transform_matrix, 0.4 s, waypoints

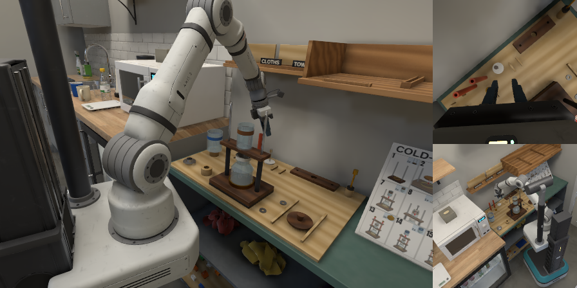R 631 253 182, 31 -10 -95, -32 -95 0, 30. Base. Camera -2 -472 520, 43 81 -40, 89 -46 4
matrix: 0.897 -0.315 0.309 0.631 -0.298 -0.949 -0.103 0.253 0.326 0.001 -0.945 0.182; gripper: 0.030
base: 0.000 0.000 0.000

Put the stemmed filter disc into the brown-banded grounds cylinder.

matrix: 0.935 -0.102 0.339 0.677 -0.097 -0.995 -0.032 0.268 0.340 -0.003 -0.940 0.110
